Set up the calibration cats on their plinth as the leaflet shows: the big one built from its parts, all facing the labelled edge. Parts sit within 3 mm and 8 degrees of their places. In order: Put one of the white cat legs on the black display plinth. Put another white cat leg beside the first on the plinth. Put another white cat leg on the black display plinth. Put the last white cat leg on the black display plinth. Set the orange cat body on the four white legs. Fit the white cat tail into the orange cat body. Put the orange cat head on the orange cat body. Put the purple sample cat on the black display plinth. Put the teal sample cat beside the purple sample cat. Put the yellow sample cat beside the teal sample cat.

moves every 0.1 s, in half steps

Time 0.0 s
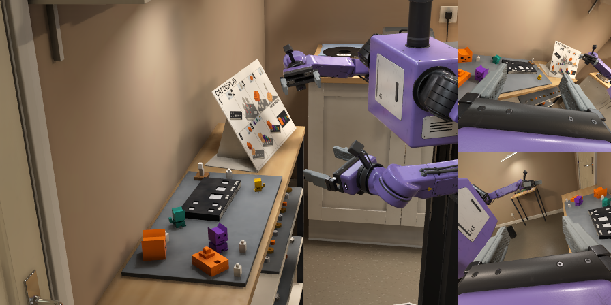C522 R552654754501507400402518500094e629664838 L548656609437507577574473562094e663647587

hold
B502500495
B507500481
L497500501 B513500462
R496502503 B519499444
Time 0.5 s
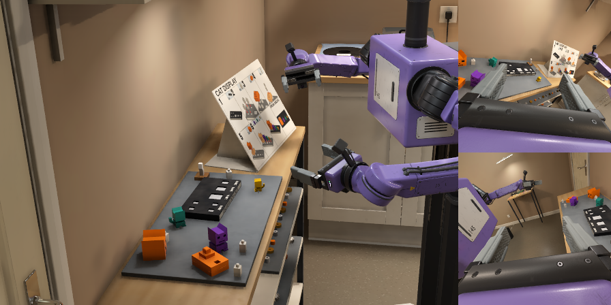C522 R552653757496507400402518505094e632664838 L541656612441507580577474559094e655647586

L491502505 B522499434
B524498431
B522499436
B519499447
B513499464
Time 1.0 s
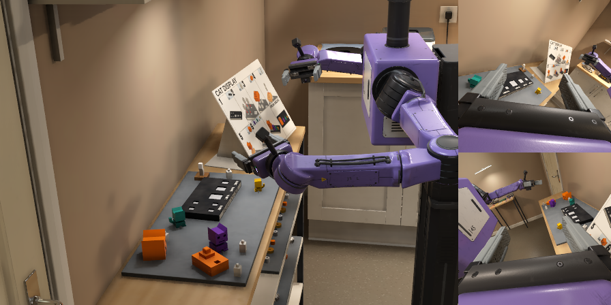C522 R552654777473507404406519527094e649664837 L507656639461507592588473539094e615646585

L504498497 B506500482
R502498496 L504498495
L507498494
hold
hold
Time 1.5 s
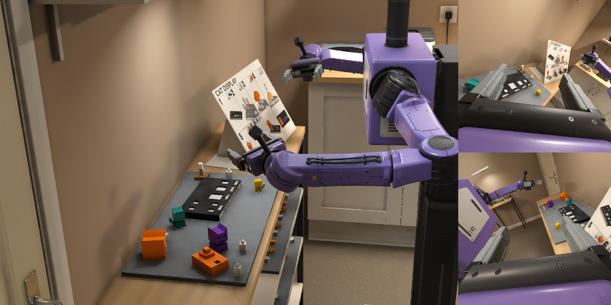C522 R553654778472507404406518529094e651664836 L506656641463507593589474538094e610647586

hold
hold
hold
hold
hold
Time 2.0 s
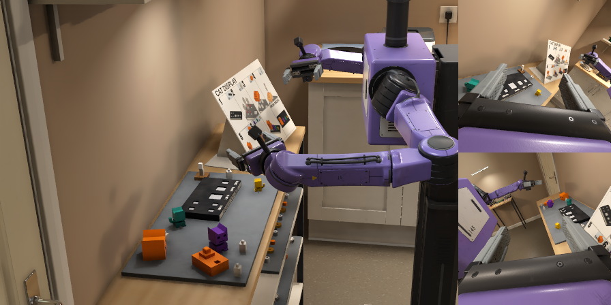C522 R553654778472507404406518529094e651664836 L506656641463507593589474538094e610647586

hold
hold
L496498505502498501500
L487494509502494501500
L476490518503488504500
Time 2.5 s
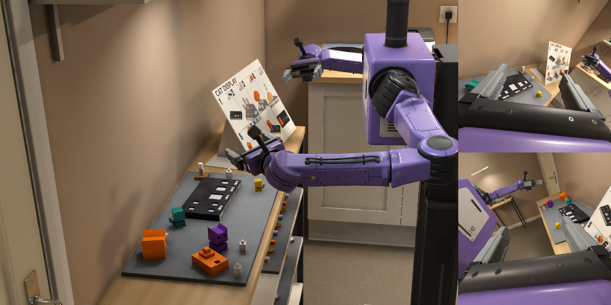C522 R553654778472507404406518529094e651664836 L504655642461506592588473539094e609647586

L465488523505482504500e492494498
L457488530506476507500e490490498
L449488533504470506500e488486497
L444492535502466505500e484486497
L443498533501462503500e484486497
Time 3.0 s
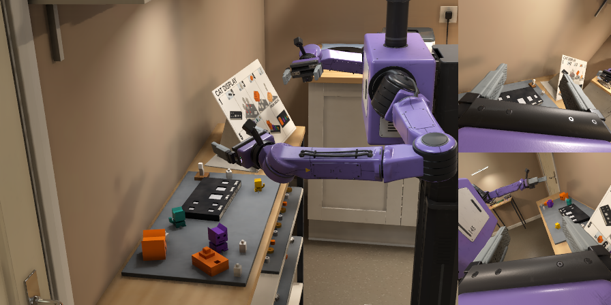C522 R553654778472507404406518529094e651664836 L494653648444502583580476555094e607644585

L443510531497458501500e484488497
L450520527493456497500e483492499
L458530524487454494500e483490499
L467538518485456491500
L478548514479458488500
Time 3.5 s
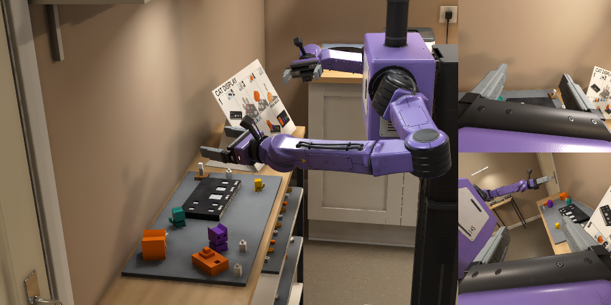C522 R552654778472507404406518529094e651664836 L484658654421509560557479579094e603642585

L489552510478462485500
L498554508477468483500e483492499
L506552505479472483500e485496499
L512546503481478484500
L513536502484484486500
